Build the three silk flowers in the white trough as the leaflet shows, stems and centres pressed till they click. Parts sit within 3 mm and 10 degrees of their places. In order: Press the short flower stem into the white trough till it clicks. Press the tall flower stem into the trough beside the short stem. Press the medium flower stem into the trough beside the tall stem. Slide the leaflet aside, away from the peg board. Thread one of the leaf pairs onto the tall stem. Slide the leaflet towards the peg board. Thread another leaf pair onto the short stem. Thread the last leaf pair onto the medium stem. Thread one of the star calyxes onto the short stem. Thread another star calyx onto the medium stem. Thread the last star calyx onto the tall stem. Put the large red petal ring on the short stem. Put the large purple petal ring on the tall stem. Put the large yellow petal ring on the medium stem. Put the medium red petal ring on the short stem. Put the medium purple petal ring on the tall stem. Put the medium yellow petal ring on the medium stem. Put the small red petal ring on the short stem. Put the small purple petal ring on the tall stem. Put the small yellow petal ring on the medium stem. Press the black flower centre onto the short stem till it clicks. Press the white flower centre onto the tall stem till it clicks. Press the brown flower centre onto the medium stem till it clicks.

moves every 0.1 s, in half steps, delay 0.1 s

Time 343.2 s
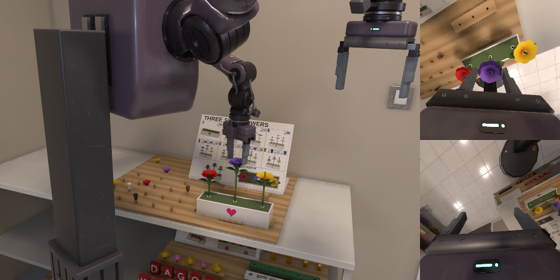C518 R582527414499600500430500572110e526449363 L530603520500600501564501423058e474499553

L494478508500500500504
L488470516
L479466527498500501500
L468468539
L456474549499500503500
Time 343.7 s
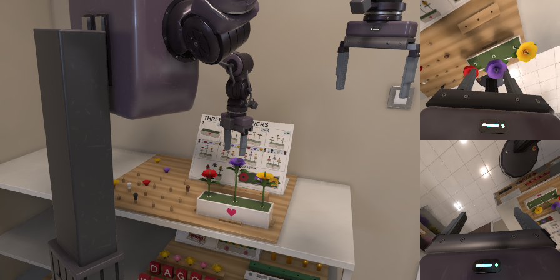C518 R582527414499600500430500572110e526449363 L526595526500600500564500424062e467494558

L443486553497502503500
L432498552e440490529
L422512547497500503500e434494529
L414524539e432504525
L408532535499500503500
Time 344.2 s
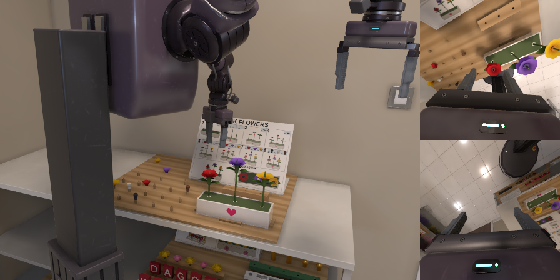C518 R582527414499600500430500572110e526449363 L507597539497600498564500423062e449492566

L407538531497500503500
L404542529497500503500
L404542529499500503500
L406542527499500503500e420532506
L406542527497502503500e411538498
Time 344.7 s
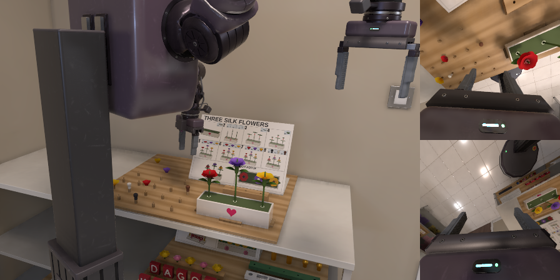C518 R582527414499600500430500572110e526449363 L482608548494600496564500423062e426498570

L404542529497500503500e414536491
L406542529499500503500e419526487
L408540528499500503500e428522483
L408540526497500503500e431518479
L408540528499500503500e437510478
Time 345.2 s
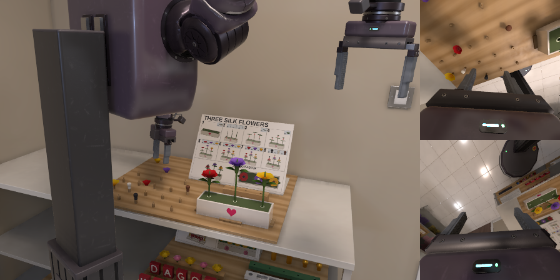C518 R582527414500600500430500572110e526449363 L456620556491599493563500423062e403506566

L406542529499500503500e442510476
L406542527499500503500e449508476
L408540528499500503500e460506479
L410540528497500503500e467508481
L411540525
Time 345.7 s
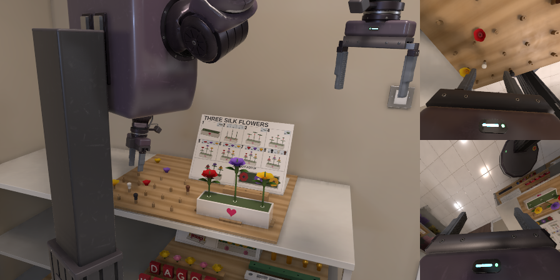C518 R582527414500600500430500572110e527449363 L427633565488599490563500423062e389508559

L419536523499500503500
L431528521
L444522515501502502500
L457516511
L475510506
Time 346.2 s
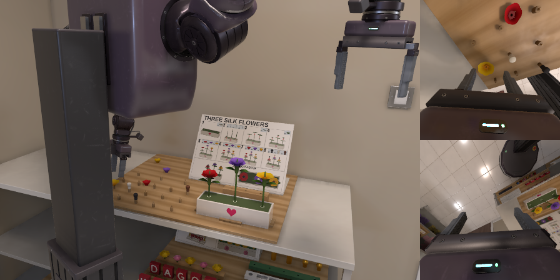C518 R582527414500600500430500572110e527449363 L412640570487599489563500422062e386508557

L488504502500498500500
hold
L499500498
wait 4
L501498497
L503498497
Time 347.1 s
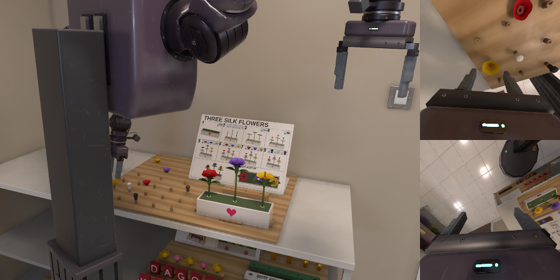C518 R582527414500600500430500572110e527449363 L410641570487599489563500423062e386509557

hold
hold
hold
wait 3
L497508497500502500494
L496518495
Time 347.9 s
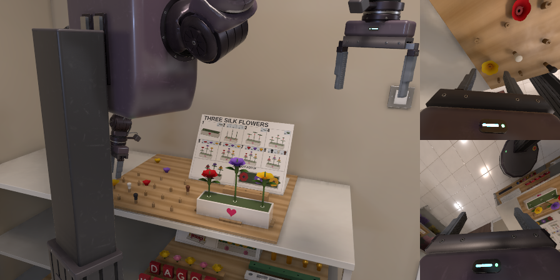C518 R582527414500600500430500572110e527449363 L411642570487599489563500422062e387509557

L494526495
L495530497
L496526495
L496518495
L497508497
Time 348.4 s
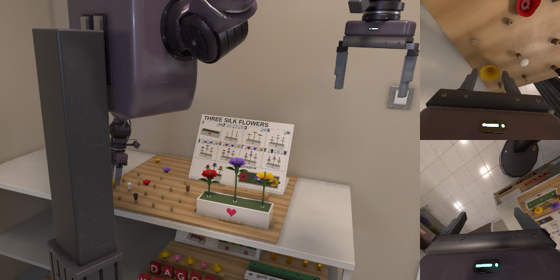C518 R582527414500600500430500572110e527449363 L410649569487598489563500422056e391513559

hold
hold
L499498498500500500483
hold
hold
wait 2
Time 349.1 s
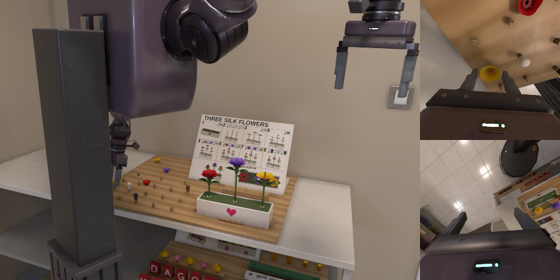C518 R582527414500600500430500572110e527449363 L410649569487598489563500422046e391513559

hold
L499500498500500500492
hold
hold
hold
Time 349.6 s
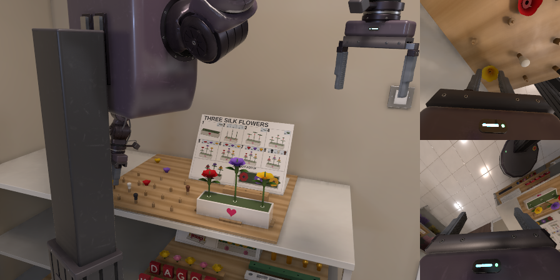C518 R582527414500600500430500572110e527449363 L410649569486598489563500422037e391513559

hold
hold
L499492498500500500503
L499484498
L499474498
L499470498
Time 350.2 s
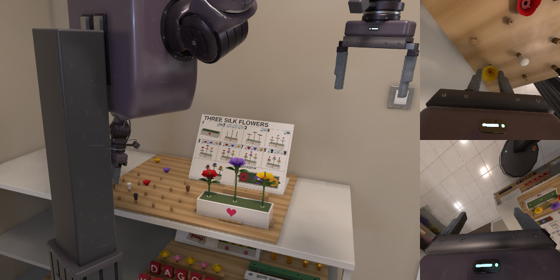C518 R582527414500600500430500572110e527449363 L410647569486598489563500422039e389511558

L499478498
L500486500
L504484501
L508476500
L515466495
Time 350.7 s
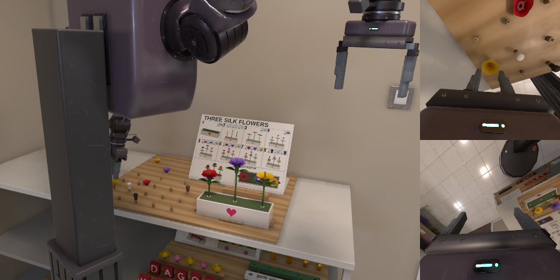C518 R582527414500600500430500572110e527449363 L411640569486598489563500422039e385508557

L526460490
L543456485
L558456478
L572458469
L583460464
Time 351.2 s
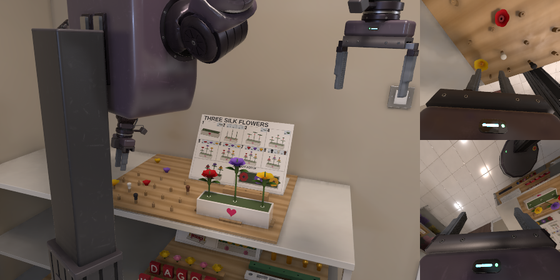C518 R581527414500600500430500572110e527449363 L425629564487599489563500422039e385506557

L588460460
L594460458
L594462458500498500500
L594462459
L594460459
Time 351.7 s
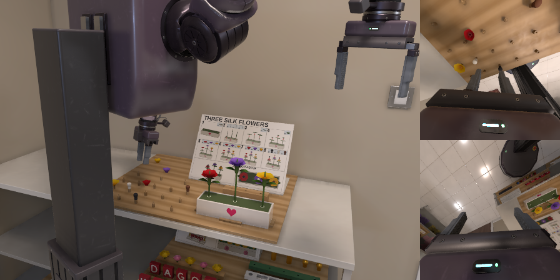C518 R582527414500600500430500572110e527449363 L448619554487599489563500423039e398509563

L595460456e586502528
L596462458
L594462459
L593460457e600486513
L594460459e609460508
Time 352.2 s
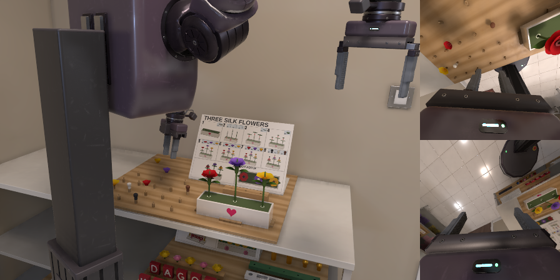C518 R582527414500600500430500572110e527449363 L478607542487598489563500423039e423508569

L594460459e615450498
L592460459e609452487
L592462459e606454476
L592464459500498500500e599464469
L594466459e593472463
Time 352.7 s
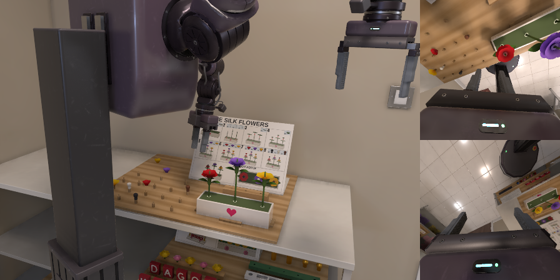C518 R582527414499600500430500572110e527449362 L505596530486598489564501423039e453496565

L595470460e592470453
L595478460e589482448
L596484458499500498500
L596496458
L592506459
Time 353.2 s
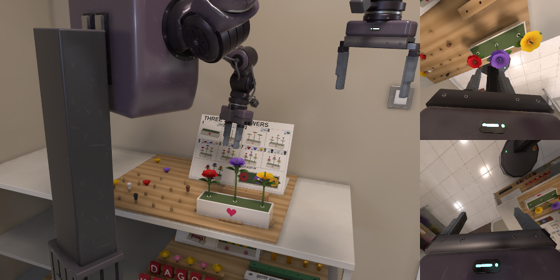C518 R582527414499600500430500572110e527449362 L530591520486598489564500423039e478493549

L583512464
L570516470
L554516477
L538514482
L522508491
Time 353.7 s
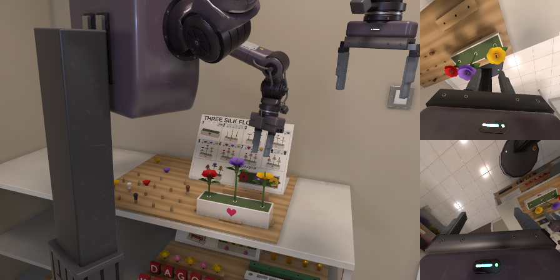C518 R582527414499600500430500572110e526449362 L552596511486598489564500423039e492498531

L509504495
hold
hold
hold
hold
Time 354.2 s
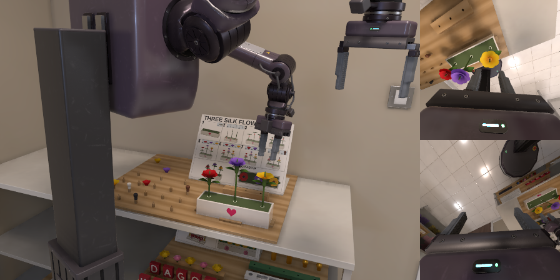C518 R582527414499600500430500572110e526449362 L553596510487598489564500423039e494499529

hold
hold
L494498502
L492498502
hold
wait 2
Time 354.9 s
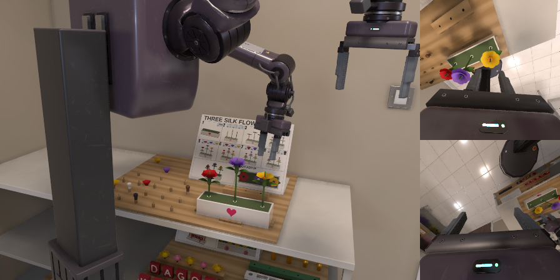C518 R582527414499600500430500572110e526449362 L553596510487598489564500423039e493499530

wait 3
Le504494492
Le504480486
L496498499500498500500e507470487
Le506466486
Le505470484
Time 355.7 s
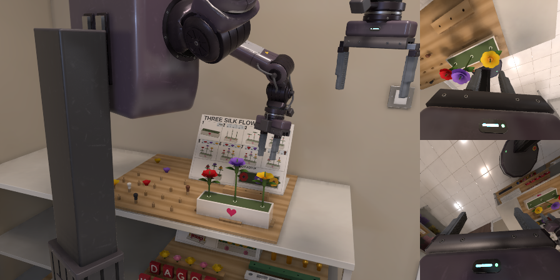C518 R582527414499600500430500572110e526449362 L553597511487598489565500424039e494493528

L496500499496500501500e505484484
L497508497489500505500e509508482
L499516496481500508500
L500522494476500511500
L498524494480500510500
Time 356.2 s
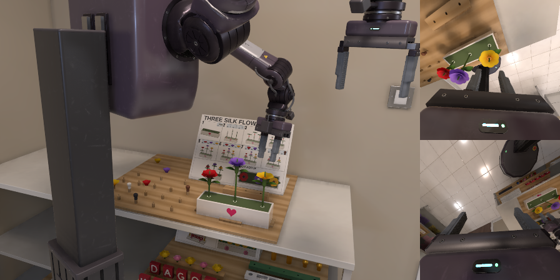C518 R582527414500600500430500572110e526449362 L553600510480595476565495424039e496496524

L498528494489500504500
L497526497
hold
L494500502502500499500
hold
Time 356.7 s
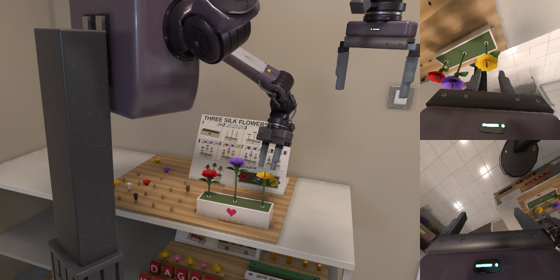C518 R582527414499600500430500572110e526449362 L554605509478593472565492424039e497502521

hold
hold
R496490501e506490505 L496490499e502498493
R496478499e506478505 L496478499e502486493
R496472499e507474502 L494472500e502478493
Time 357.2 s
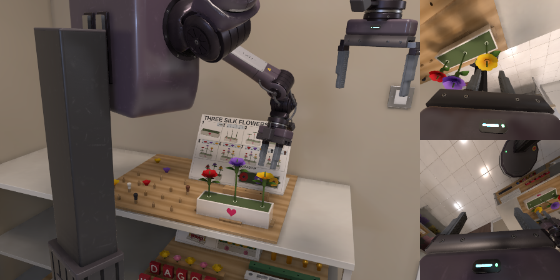C518 R582525414499600500430500572110e526447363 L554603509478594472565492424039e497500521

R496480499e507480502 L494480500e502486493
R496492499
L496498499
hold
hold
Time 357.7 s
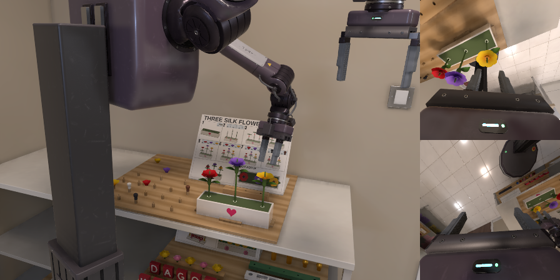C518 R582523414499600500430500572110e526444363 L554600509478594472565492424039e497497521

hold
L492496500500500500523
L489496504
L480492508
L468486512501500497500e484490536
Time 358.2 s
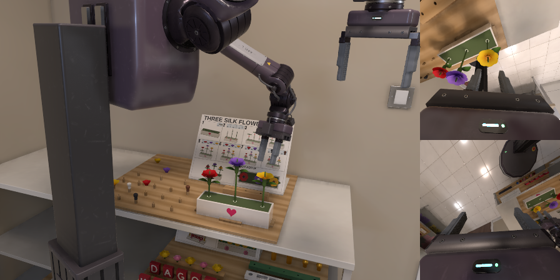C518 R582523414499600500430500572110e526444362 L551599510478594472565493424052e496496524

L453480517e474486558
L438476523504500499500e462478568
L425470529505502496500e448466575
L414466533503502497500e436458578
L407468537503500497500
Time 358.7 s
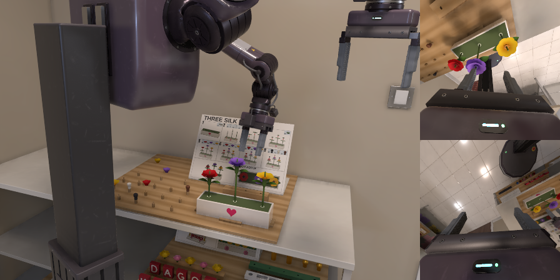C518 R582523414499600500430500572110e526444363 L535593517481595476564493424062e482487545

L403474538503502497500
L401482539503502497500
L399492539506500498500
L399502539506500498500
L401512539505502496500
